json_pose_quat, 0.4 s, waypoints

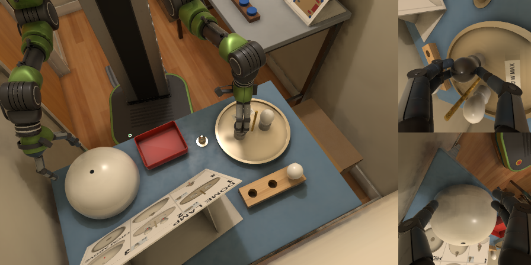R 521 -212 83, 13 20 -97, -86 51 -1, 99, tips 0 -59 146, 12 58 147, -12 58 147. L 524 347 77, 55 -13 -82, -80 19 -57, 39, tips 0 29 144, 12 -27 146, -12 -27 146. Base. Camera 933 168 868, -46 5 -89, 20 98 -5
{"right": {"position": [0.521, -0.212, 0.083], "rotation": [0.104, -0.493, 0.862, 0.055], "gripper": 0.099, "thumb": [0.000, -0.059, 0.146], "index": [0.012, 0.058, 0.147], "middle": [-0.012, 0.058, 0.147]}, "left": {"position": [0.524, 0.347, 0.077], "rotation": [0.186, -0.592, 0.749, -0.233], "gripper": 0.039, "thumb": [0.000, 0.029, 0.144], "index": [0.012, -0.027, 0.146], "middle": [-0.012, -0.027, 0.146]}, "base": [0.000, 0.000, 0.000]}

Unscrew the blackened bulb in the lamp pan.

{"right": {"position": [0.521, -0.213, 0.082], "rotation": [0.105, -0.493, 0.862, 0.055]}, "left": {"position": [0.524, 0.344, 0.079], "rotation": [0.283, -0.894, 0.330, -0.105], "gripper": 0.024, "thumb": [0.000, 0.003, 0.135], "index": [0.012, -0.007, 0.140], "middle": [-0.012, -0.008, 0.140]}}
